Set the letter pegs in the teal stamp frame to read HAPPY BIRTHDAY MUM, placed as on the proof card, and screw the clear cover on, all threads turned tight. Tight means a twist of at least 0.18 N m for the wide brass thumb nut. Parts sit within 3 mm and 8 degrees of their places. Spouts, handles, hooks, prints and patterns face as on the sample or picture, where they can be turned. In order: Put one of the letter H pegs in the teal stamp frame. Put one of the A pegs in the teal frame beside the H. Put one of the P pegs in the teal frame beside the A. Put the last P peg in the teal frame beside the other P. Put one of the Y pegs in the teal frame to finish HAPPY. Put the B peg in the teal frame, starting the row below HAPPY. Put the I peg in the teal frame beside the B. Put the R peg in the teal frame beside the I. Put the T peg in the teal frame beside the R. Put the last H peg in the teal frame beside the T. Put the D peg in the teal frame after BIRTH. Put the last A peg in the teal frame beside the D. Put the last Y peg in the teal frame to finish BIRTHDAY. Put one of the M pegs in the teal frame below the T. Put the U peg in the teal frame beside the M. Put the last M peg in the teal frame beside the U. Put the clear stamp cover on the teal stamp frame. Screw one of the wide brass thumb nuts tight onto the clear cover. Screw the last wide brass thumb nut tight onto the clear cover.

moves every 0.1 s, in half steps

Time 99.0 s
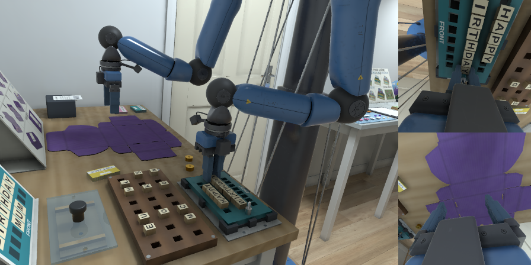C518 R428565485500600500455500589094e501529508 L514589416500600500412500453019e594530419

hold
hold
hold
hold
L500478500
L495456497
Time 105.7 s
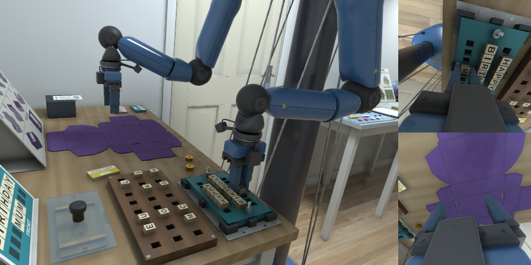C518 R428565485500600500455500589094e501529508 L531589405500600500412500453029e607525430

hold
L500498500
hold
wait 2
L500478500
L496458499
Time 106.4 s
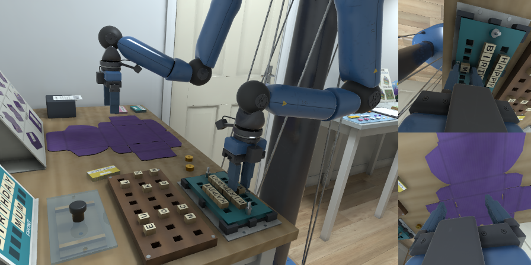C518 R428565485500600500455500589094e501529508 L531585405500600500412500453029e607525430

L476452485
L452458470
L430474457
L416492448
L411500445
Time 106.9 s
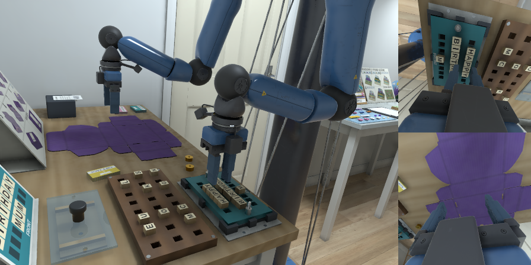C518 R428565485500600500455500589094e501529508 L514578394500600500412500453029e590531425

L411500447
L413498446
L413498446
L411498447
L414498448
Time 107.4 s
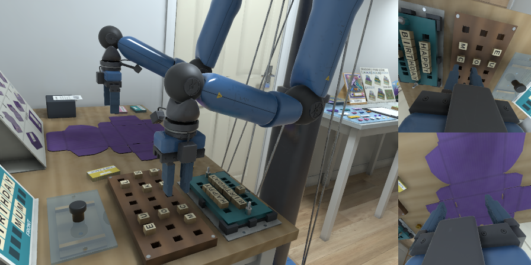C518 R428565485500600500455500589094e501529508 L489578379500600500412500453029e563532414

L421500451
L433502458
L454510472
L476520485
L491526496
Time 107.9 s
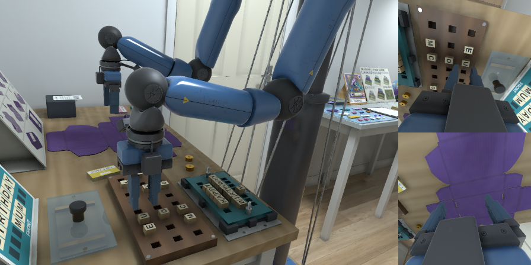C518 R428565485500600500455500589094e501529508 L476582371500600500412500453029e548528406

L498526500
L502518500
hold
hold
hold
L500508502
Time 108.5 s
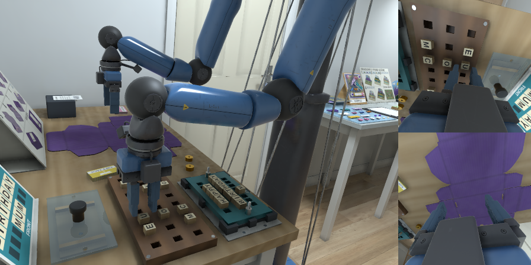C518 R428565485500600500455500589094e501529508 L476585371500600500412500453029e548528406

L500518502
L500520500
L500518498
hold
L500502500
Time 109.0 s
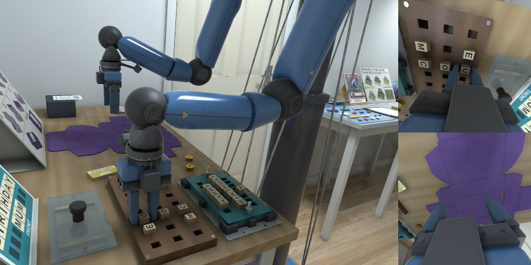C518 R428565485500600500455500589094e501529508 L476589371500600500412500453029e548528406

hold
L500500502500500500471
L500500500
hold
hold
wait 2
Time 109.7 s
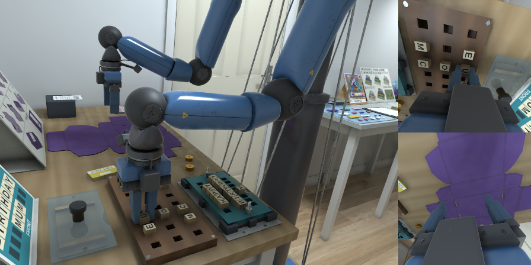C518 R428565485500600500455500589094e501529508 L476590371500600500412500453019e548528406

L500488500
L500468500
L505450505
L517438512
L537446524
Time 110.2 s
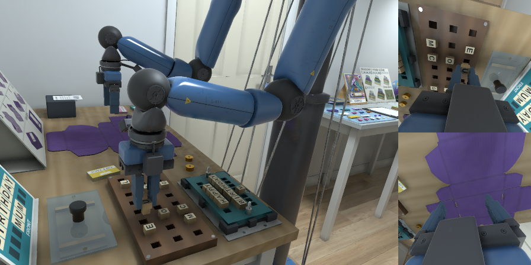C518 R428565485500600500455500589094e501529508 L477581372500600500412500453019e549529407

L561472541
L576492554
L582498559
L582500559
L582502559
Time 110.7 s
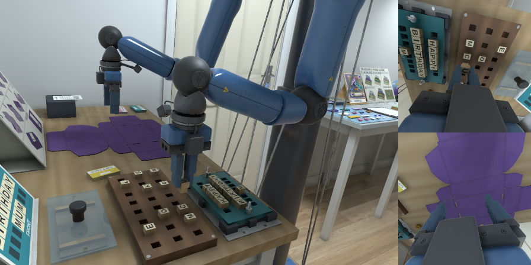C518 R428565485500600500455500589094e501529508 L495575384499600500412499453019e569533417

L582502559
L583500556
L581500557
L581502557
L572502551
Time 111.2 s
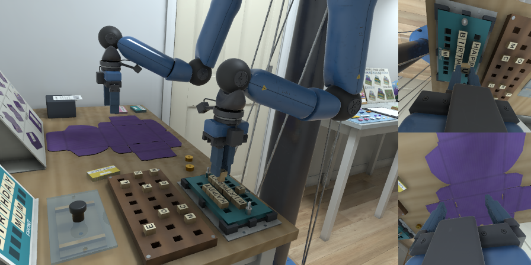C518 R428565485500600500455500589094e501529508 L519576402500600500412499453019e595530425

L557504540
L537514526
L520526514
L507530504
L500530502
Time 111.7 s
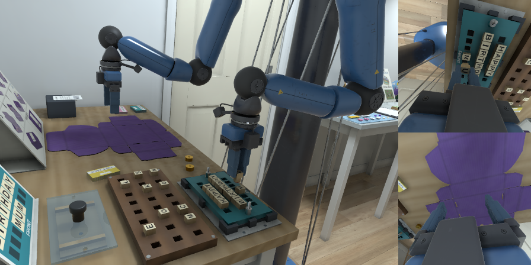C518 R428565485500600500455500589094e501529508 L529580408500600500412500453019e607526426

L500522500
L500510500
hold
hold
L500510500
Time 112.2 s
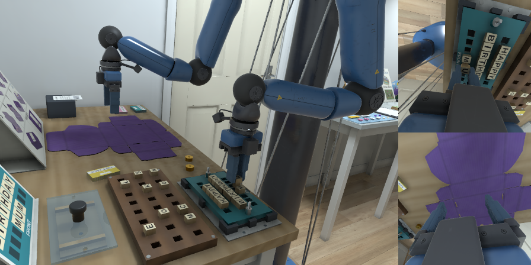C518 R428565485500600500455500589094e501529508 L529584408500600500412500453019e607526426

L500520500
L500522502
L500520500500500500510
L502512500
L500504500
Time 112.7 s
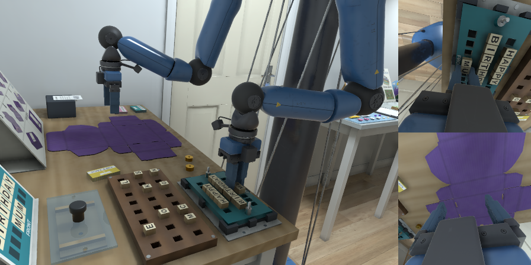C518 R428565485500600500455500589094e501529508 L529588408500600500412500453019e607526426

hold
hold
hold
hold
hold
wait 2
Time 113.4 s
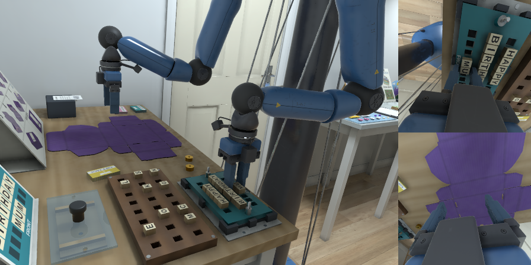C518 R428565485500600500455500589094e501529508 L529589408500600500412500453029e606526426

L500476500
L497454497
L480450476
L459460450
L442476429
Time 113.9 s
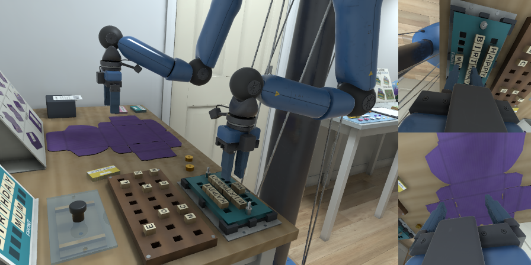C518 R428565485500600500455500589094e501529508 L524579403500600500412500453029e600528427

L432492420
L429500416
L431500418
L437500423
L443500431
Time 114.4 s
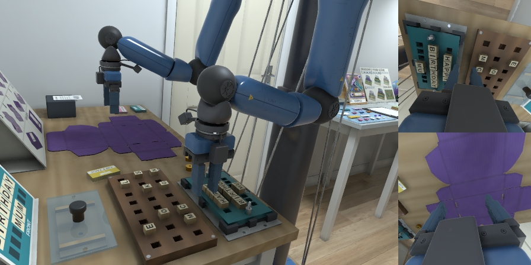C518 R428565485500600500455500589094e501529508 L506578381500600501412500453029e574533419

L460508452
L477520473
L491528490
L500528498
L502518501
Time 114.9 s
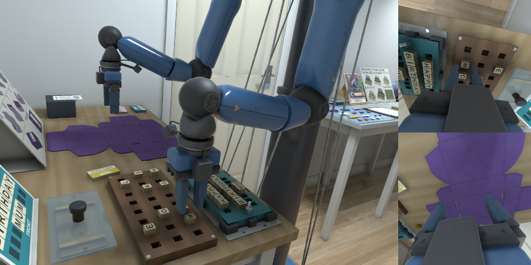C518 R428565485500600500455500589094e501529508 L499584373500600500412500453029e567532415

hold
hold
hold
L500508500
L500518500
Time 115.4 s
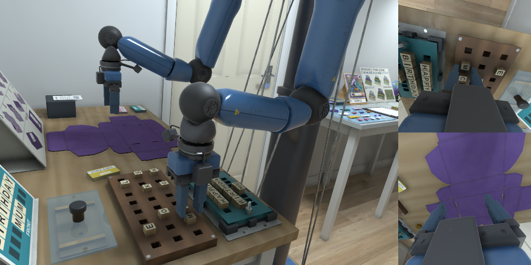C518 R428565485500600500455500589094e501529508 L500586373500600500412500453029e567532415

L500522500
L500520500
hold
L500502500
L500500500500500500471
hold
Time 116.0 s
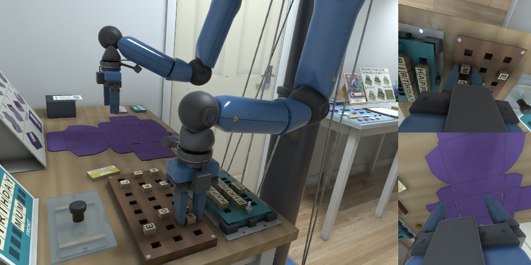C518 R428565485500600500455500589094e501529508 L499590373500600500412500453029e567532415

hold
hold
hold
hold
L500496500
L500478500
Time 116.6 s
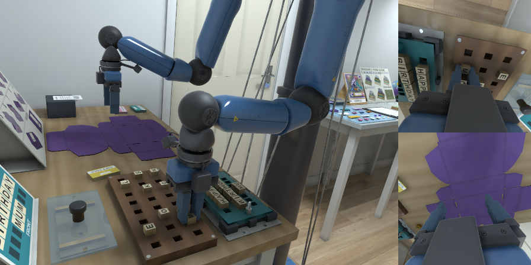C518 R428565485500600500455500589094e501529508 L499589373500600500412500453019e567532415

L502456501
L510440514
L521438530
L538460555
L553484576
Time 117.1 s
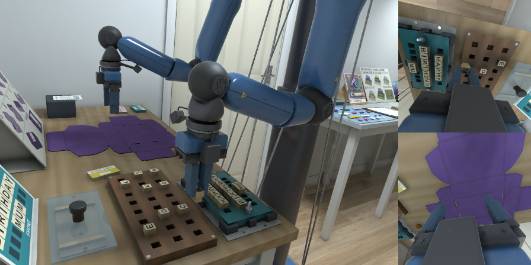C518 R428565485500600500455500589094e501529508 L503576378500600500412499453019e573533418

L561498586
L561500586
L559500587
L559502585
L550504572
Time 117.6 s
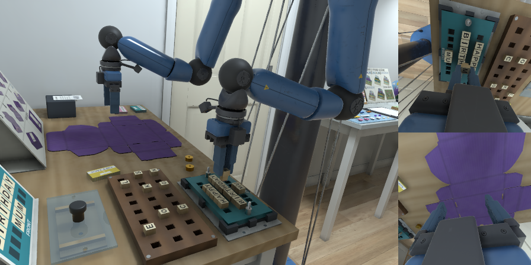C518 R428565485500600500455500589094e501529508 L520576404500600499412500453019e596529425

L540508556
L525518535
L512528518
L504532507
L500530502
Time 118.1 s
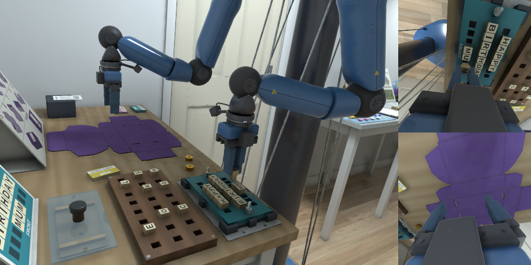C518 R428565485500600500455500589094e501529508 L527580412500600500412500453019e606526423

L500518500
hold
hold
hold
L500508500
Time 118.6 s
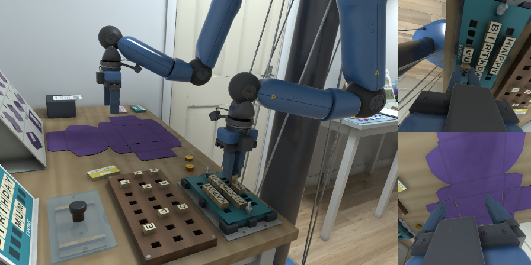C518 R428565485500600500455500589094e501529508 L527584412500600500412500453019e606526423

L498518500
L498522500
L500522502500500500510
L500514502
hold
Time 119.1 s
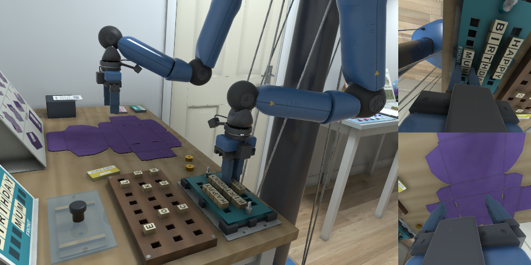C518 R428565485500600500455500589094e501529508 L526589413500600500412500453019e606526423

L500500500
hold
hold
hold
hold
L500476500
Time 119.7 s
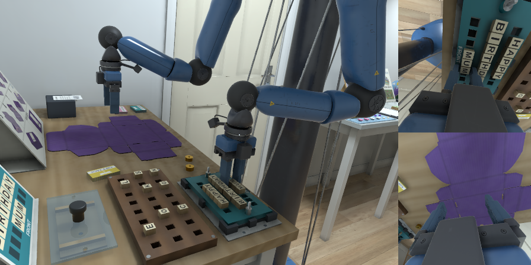C518 R428565485500600500455500589094e501529508 L526589413500600500412500453029e606526423

L496454499500500500523
L472450486
L446458472
L422474459
L408490452
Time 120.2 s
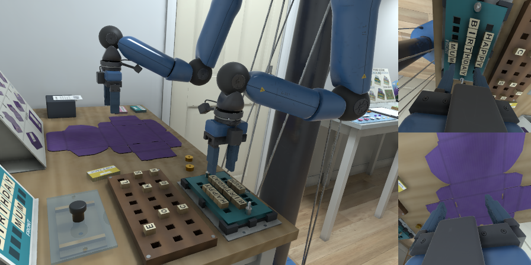C518 R428565485500600500455500589094e501529508 L516578407500600500412500453052e593530423

L402496449
L404496449
L406496448
L404496451
L404496451
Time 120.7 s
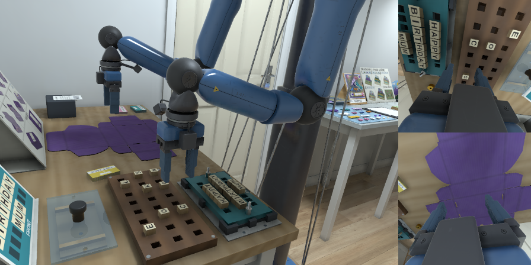C518 R428565485500600500455500589094e501529508 L489577393501600500412501453052e564532416

L404496451
L404494449
L404494451
L406496450
L406496450
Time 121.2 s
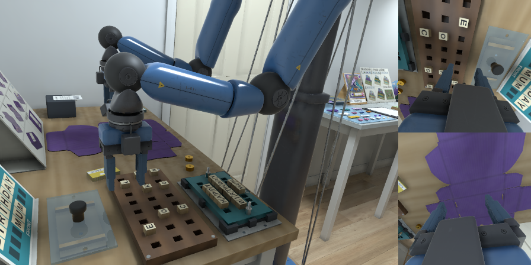C518 R428565485500600500455500589094e501529508 L462576379501600500412501453052e537524406

L408498452
L418502458
L444516472
L472528486
L492522494
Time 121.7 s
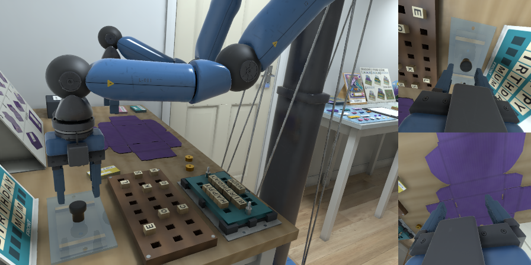C518 R428565485500600500455500589094e501529508 L445579369501600500412501453052e518511398

L500508498
hold
hold
hold
L500516500
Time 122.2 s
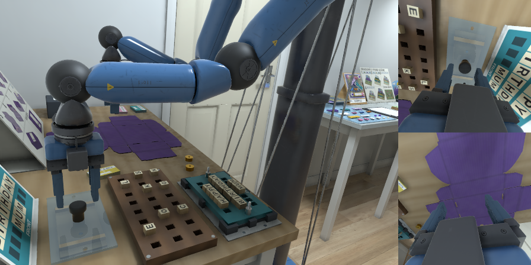C518 R428565485500600500455500589094e501529508 L444581369500600500412500453052e518511397

L500532500
L500536500
L499532502
L499518502
L500504500
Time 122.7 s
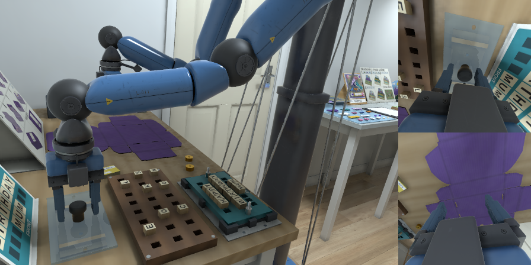C518 R428565485500600500455500589094e501529508 L444589369500600500412500453052e516509397

hold
L502500500500500500460
L502500500500500500460
L500500500500500500460
hold
L500498500500500500460
L500498500500500500468
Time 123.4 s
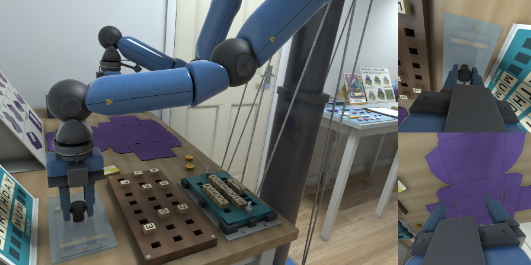C518 R428565485500600500455500589094e501529508 L444589369500600500412500453031e516510397

L500496500
L500478502
L502456501
L509440504
L523434509
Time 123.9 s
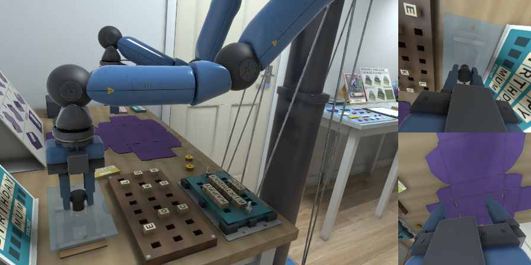C518 R428565485500600500455500589094e501529508 L444582369500600500412500453031e519512398

L552456521
L579482531
L595496537
L597500539
L600502540
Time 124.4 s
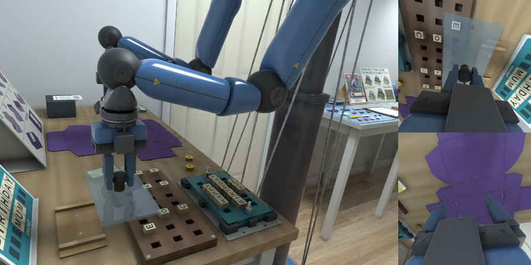C518 R428565485500600500455500589094e501529508 L465574377500600500412500453031e540525406

L600502540
L598502541
L597500539
L597500539
L598500541
